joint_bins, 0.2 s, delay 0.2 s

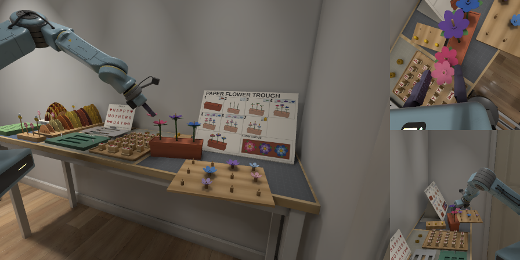R joints -65 53 -72 115 -66 -43 -58, 611 142 964, 63 3 -77, 6 -100 1, 46. Torso joints 507. Camera 538 -556 1084, 33 91 -26, 94 -34 2

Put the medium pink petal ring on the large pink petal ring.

131 131 128 124 128 126 132 163 128
